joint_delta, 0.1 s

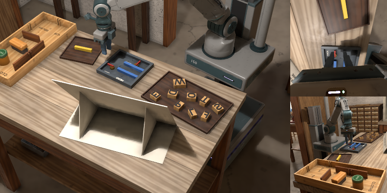R joints 7 36 -40 83 24 70 28, 532 -305 85, 0 0 -100, -98 -21 0, 29. Torso joints 370. Camera 1511 743 1224, -54 -45 -71, -63 77 -2

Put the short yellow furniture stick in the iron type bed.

R594551524408511536418500
